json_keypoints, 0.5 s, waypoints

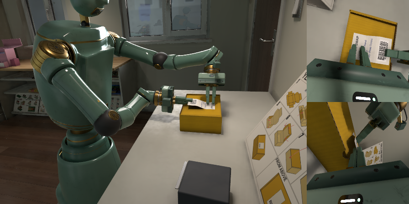R 583 -16 91, 100 1 -6, 6 0 100, 0. L 671 -8 91, 0 -58 -81, -100 0 0, 12. Base. Camera 673 -885 440, -26 89 -37, 96 26 -6
{"right": {"points": [463.7, -17.8, 98.6, 582.8, -16.4, 81.0, 584.1, -16.4, 101.2]}, "left": {"points": [671.5, 61.9, 188.9, 655.4, -8.1, 91.5, 687.0, -8.2, 91.5]}, "base": [0.0, 0.0, 0.000]}

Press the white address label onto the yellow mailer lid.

{"right": {"points": [433.3, -19.1, 102.6, 552.1, -17.8, 79.1, 554.1, -17.6, 111.2]}, "left": {"points": [671.1, 61.7, 187.1, 655.3, -8.2, 89.5, 686.9, -8.3, 89.6]}, "base": [0.0, -0.1, 0.000]}
